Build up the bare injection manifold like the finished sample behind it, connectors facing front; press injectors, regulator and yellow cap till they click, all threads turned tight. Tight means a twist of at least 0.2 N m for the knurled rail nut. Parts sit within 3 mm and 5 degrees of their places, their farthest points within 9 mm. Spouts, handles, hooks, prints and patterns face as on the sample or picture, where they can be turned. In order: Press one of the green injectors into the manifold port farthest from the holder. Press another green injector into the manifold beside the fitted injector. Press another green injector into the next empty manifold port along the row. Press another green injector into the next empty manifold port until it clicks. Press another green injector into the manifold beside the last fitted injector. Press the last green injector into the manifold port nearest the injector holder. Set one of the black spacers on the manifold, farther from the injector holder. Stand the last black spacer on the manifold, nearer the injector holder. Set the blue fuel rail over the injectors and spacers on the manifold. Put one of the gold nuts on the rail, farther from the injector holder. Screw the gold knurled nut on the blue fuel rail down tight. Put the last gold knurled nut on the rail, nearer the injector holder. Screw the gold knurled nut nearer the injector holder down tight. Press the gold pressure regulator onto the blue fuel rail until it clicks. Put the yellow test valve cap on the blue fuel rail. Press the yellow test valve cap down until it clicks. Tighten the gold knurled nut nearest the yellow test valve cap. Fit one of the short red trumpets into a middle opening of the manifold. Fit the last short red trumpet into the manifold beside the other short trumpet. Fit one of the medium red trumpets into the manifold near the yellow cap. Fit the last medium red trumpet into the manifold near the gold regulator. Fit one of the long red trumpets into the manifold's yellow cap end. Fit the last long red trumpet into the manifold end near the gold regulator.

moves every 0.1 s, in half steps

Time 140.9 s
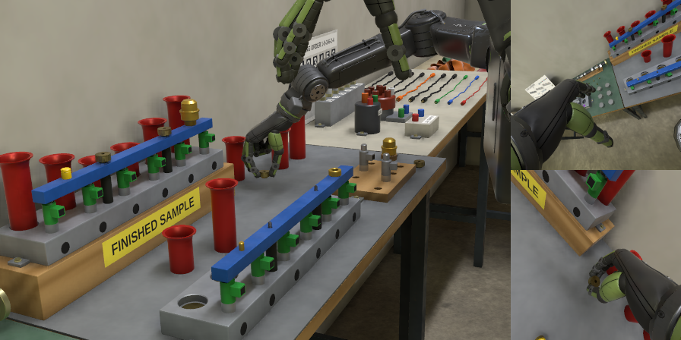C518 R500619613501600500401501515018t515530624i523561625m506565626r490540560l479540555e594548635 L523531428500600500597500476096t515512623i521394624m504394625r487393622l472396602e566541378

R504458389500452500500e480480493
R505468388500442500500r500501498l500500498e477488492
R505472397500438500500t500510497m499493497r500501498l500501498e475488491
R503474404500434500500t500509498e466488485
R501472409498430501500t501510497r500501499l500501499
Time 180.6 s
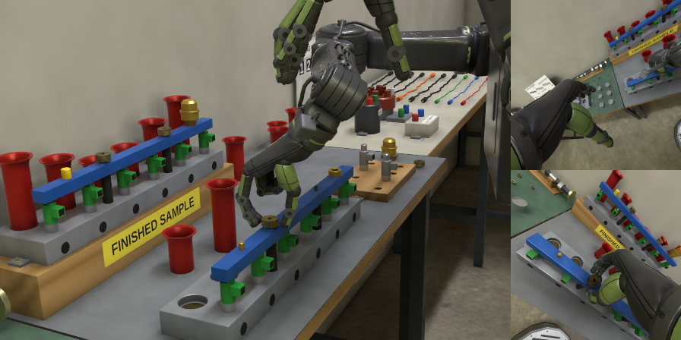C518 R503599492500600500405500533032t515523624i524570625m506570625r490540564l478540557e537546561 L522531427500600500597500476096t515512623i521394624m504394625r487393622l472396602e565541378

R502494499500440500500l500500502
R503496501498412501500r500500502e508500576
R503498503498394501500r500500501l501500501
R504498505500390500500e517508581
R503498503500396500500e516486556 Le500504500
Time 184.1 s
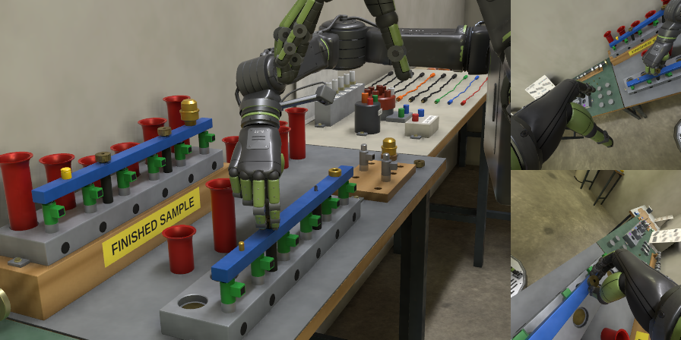C518 R503599492501600501484501401016t513530624i523562625m505562626r490541557l478542552e541544582 L523531427500600500597500476096t515512623i521394624m504394625r487393622l472396602e565541378

R501498504498568501500e509436507
R503498503498566501500r500502499
R503500503500566500500
R503500503500564500500t509527489i498487495m499483491
R501498504500550500500e504460471
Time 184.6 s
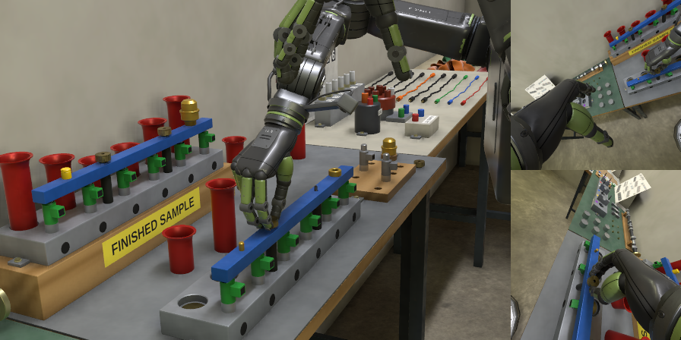C518 R503599492501600500431501428016t510530623i524561625m507563626r490543556l478542551e543529581 L522531427500600500597500476096t515512623i521394624m504394625r487393622l472396602e565541378

R501498504500534500500
R503498503502526499500t512527490m498482492
R503498503500492500500
L503498503
Rt512527489
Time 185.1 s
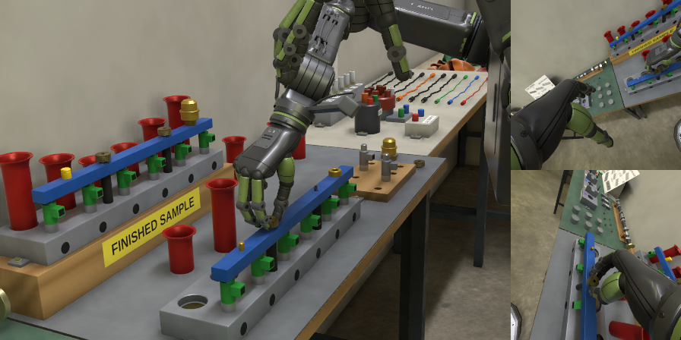C518 R503599492501600500425500434016t512530624i524561625m505562626r490543556l478542551e543527579 L522531427500600500597500476096t515512623i521394624m504394625r487393622l472396602e565541378

R503498501
hold
Rt506517495i498491497m501491496
R504496499t501503500i499498500m500499500
Rt500498500i500502500m500502500
Rt500497500i500504500m499504500
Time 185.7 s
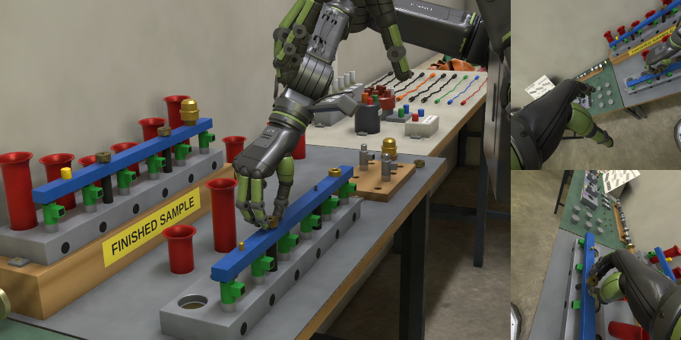C518 R503599492501600500425501434019t512529624i525563626m504562626r490543556l478542551e543527579 L522531427500600500597500476096t515512623i521394624m504394625r487393622l472396602e565541378

R504496500t501493500i500508500m500509500r500499501l500499501
Rt502492500i499507500m501510499r500499502l500500503
Rt502496500m502507499r500498506l500499504
Rm502502500r500499504l501497504
Rl501497504
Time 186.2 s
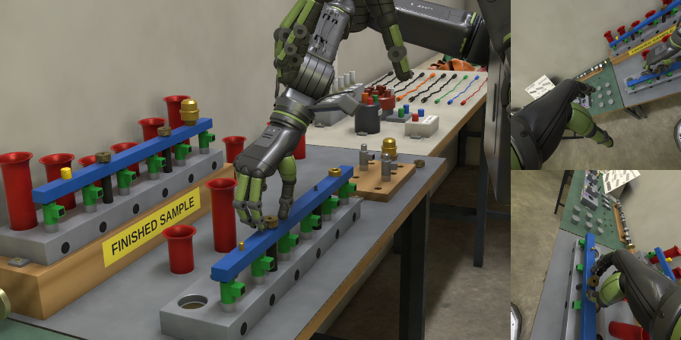C518 R503598492501600500425501434035t514522624i524571625m506572625r490541561l478540555e543527579 L523531427500600500597500476096t515512623i521394624m504394625r487393622l472396602e565541378

Rr500500502
hold
Rr500500502l500500502
Rr500500502
R503498503r500500502
Rr500500502
hold
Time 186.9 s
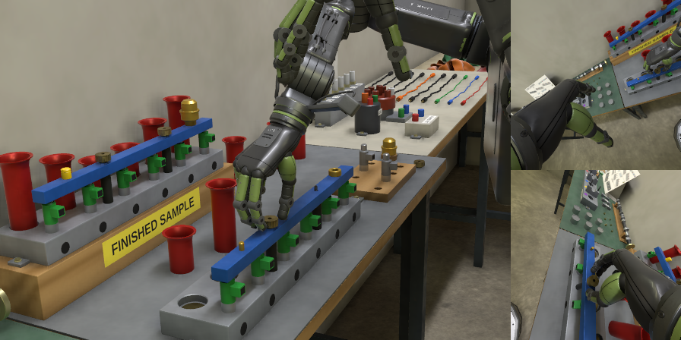C518 R503599492501600500425501434035t515522624i524572625m506572625r490541565l478539559e543527579 L523531427500600500597500476096t515512623i521394624m504394625r487393622l472396602e565541378

hold
R503494501
R503486503t500498501i500502500m500502500
R505466507
R510448513
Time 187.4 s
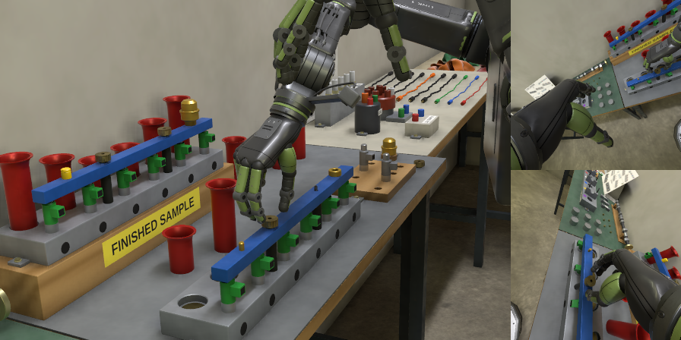C518 R503594493501600500425501434038t514520625i524573625m506573626r490541566l478539559e544525580 L522531427500600500597500476096t515512623i521394624m504394625r487393622l472396602e565541378

R524438538500496500500e526464539
R540440564500492500500e539464566
R554454588500488500500e551480592
R562474602500482500500e561498605
R567492609500478500500e569516610
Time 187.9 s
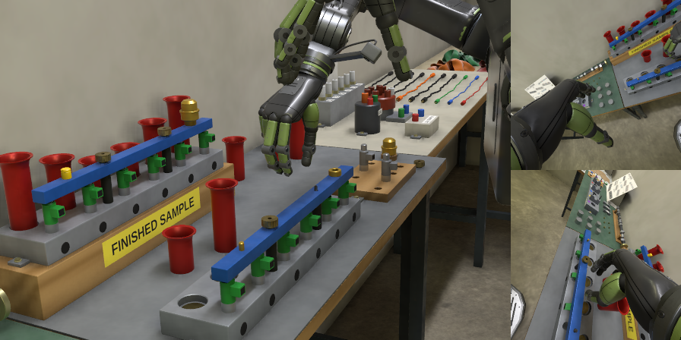C518 R515583513500600500432500426039t514520625i524573625m506574626r490541566l478539559e556519600 L523531427500600500597500476096t515512623i521394624m504394625r487393622l472396602e565541378

R567504609500474500500e573532604
R566514607501470497500e581542601
R566518607501466497500e588550592
R566522607501464497500e595558583
R566524607500462500500e601558570
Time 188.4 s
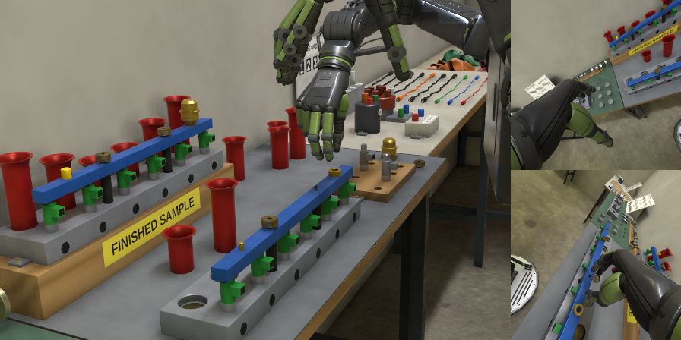C518 R532587542501600500456500410039t514520625i524573625m506574626r490541566l478539559e579530626 L523531427500600500597500476096t515512623i521394624m504394625r487393622l472396602e565542378

R566524607500460500500
R565524605502458499500
R563526606501458497500
R563524606501458497500
R563524606501456497500
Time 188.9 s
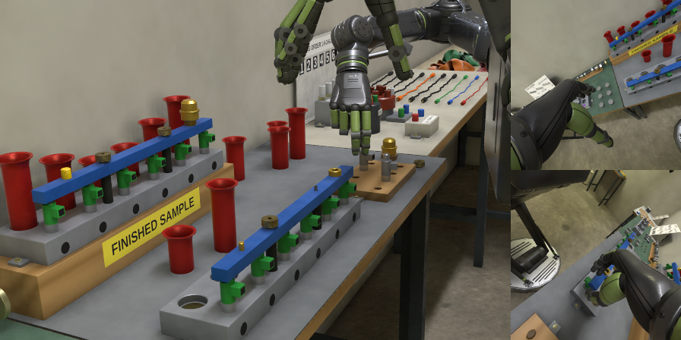C518 R549593569501600500493500400039t514520625i524573625m506574626r490541566l478539559e605543637 L523531427500600500597500476096t515512623i521394624m504394625r487393622l472396602e565542378

R563524606502456499500
R563524606500458500500
R563524606501460497500
R562524609501460497500
R561524607502462499500
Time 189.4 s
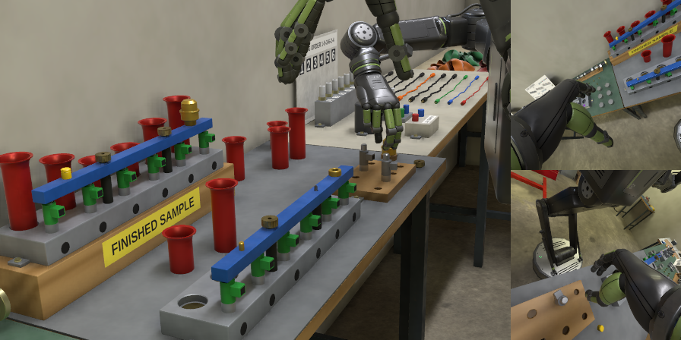C518 R565599597500600499530499405039t514520625i524573625m506574626r490541566l478539559e624549638 L523531427500600500597500476096t515512623i521394624m504394625r487393622l472396602e565542378

R564526608502464499500
R564526608501466497500
R564526608501470497500
R564526608502474499500
R564526608504478499500e531510492 Le499500498
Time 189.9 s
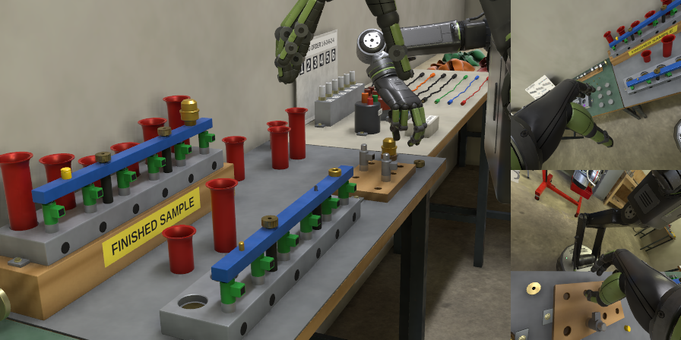C518 R582606626500600499554499416039t514520625i524573625m506574626r490541566l478539559e636550636 L523531427500600500597500476096t515512623i521394624m504394625r487393622l472396602e565542378

R563530606503482497500
R556534594501486497500
R548538578501490497500
R529538551
R515534526
